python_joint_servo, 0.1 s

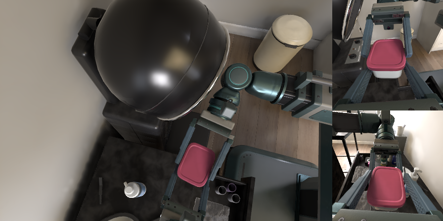R joints 1 9 9 71 -81 93, 510 47 279, 17 93 -33, 98 -18 0, 78. L joints 12 27 61 61 -104 82, 512 62 245, -7 -88 -47, -100 8 0, 68. Torso joints 478. Camera 556 111 796, 12 -34 -93, -96 -27 -2
right.servo_j([0.010, 0.009, 0.009, 1.231, -1.406, 1.624])
right.gripper.move(0.078)
left.servo_j([0.207, 0.027, 0.061, 1.061, -1.823, 1.434])
left.gripper.move(0.068)
torso.move(0.478)

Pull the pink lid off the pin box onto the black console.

right.servo_j([0.011, 0.009, 0.009, 1.235, -1.406, 1.623])
right.gripper.move(0.068)
left.servo_j([0.207, 0.027, 0.062, 1.062, -1.822, 1.435])
left.gripper.move(0.058)
